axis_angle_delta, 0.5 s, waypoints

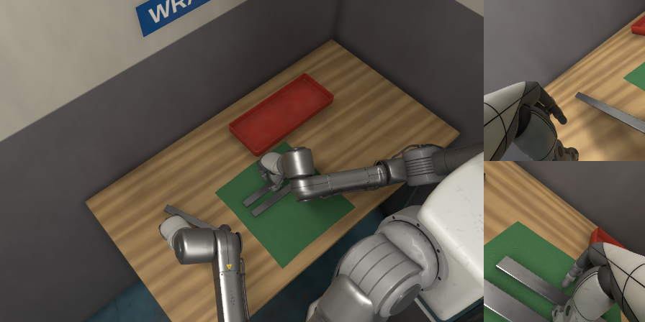R 544 133 20, -9 -1 -100, 99 13 -9, 18, tips 15 27 134, 16 75 135, 7 46 79, -11 43 71. L 461 460 132, 0 0 -100, -99 -14 0, 25, tips 14 -22 134, 16 -80 136, 7 -47 80, -11 -44 71. Base. Camera -31 541 1269, 47 -25 -85, -51 -86 -3

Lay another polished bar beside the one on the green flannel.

right position: -0.4 -0.1 0.5; rotation: -0.15 0.99 0.00 10.2; gripper: 1.7; thumb: 0.0 0.0 0.0; index: 0.0 0.0 0.0; middle: -0.1 0.0 0.1; ring: 0.0 0.0 -0.1
left position: 0.0 0.0 0.0; gripper: 2.5; thumb: 0.0 0.0 0.0; index: 0.0 0.0 0.0; middle: 0.0 0.0 -0.1; ring: 0.0 0.0 -0.1
base: 0.0 0.0 0.0
